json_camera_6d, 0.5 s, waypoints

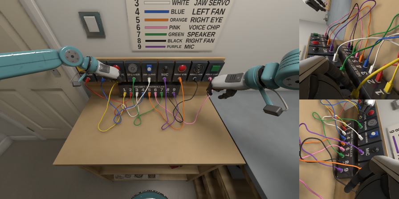R 272 -19 429, 24 38 89, -82 -40 40, 11, tips 15 28 124, 15 66 126, 6 43 74. L -174 -103 555, 1 15 99, -100 -2 1, 0, tips 12 -43 122, 20 -61 127, 6 -36 72. Base. Head 0 46. Camera 491, 0 -70 -72
{"right": {"position": [0.272, -0.019, 0.429], "rotation": [-0.511, 0.832, -0.216, -0.824, -0.403, 0.398], "gripper": 0.011, "thumb": [0.015, 0.028, 0.124], "index": [0.015, 0.066, 0.126], "middle": [0.006, 0.043, 0.074]}, "left": {"position": [-0.174, -0.103, 0.555], "rotation": [-0.019, 0.988, -0.152, -1.000, -0.018, 0.011], "gripper": 0.000, "thumb": [0.012, -0.043, 0.122], "index": [0.020, -0.061, 0.127], "middle": [0.006, -0.036, 0.072]}, "base": [0.000, 0.000, 0.000], "head": [0.000, 0.801]}

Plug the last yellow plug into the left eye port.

{"right": {"position": [0.272, -0.019, 0.430], "rotation": [-0.509, 0.834, -0.215, -0.826, -0.401, 0.396], "gripper": 0.011, "thumb": [0.015, 0.029, 0.124], "index": [0.015, 0.066, 0.126], "middle": [0.006, 0.044, 0.074]}, "left": {"position": [-0.175, -0.097, 0.549], "rotation": [-0.018, 0.989, -0.148, -1.000, -0.017, 0.009], "gripper": 0.000, "thumb": [0.019, -0.065, 0.111], "index": [0.020, -0.038, 0.117], "middle": [0.006, -0.036, 0.072]}, "base": [0.000, -0.001, 0.000], "head": [0.002, 0.801]}
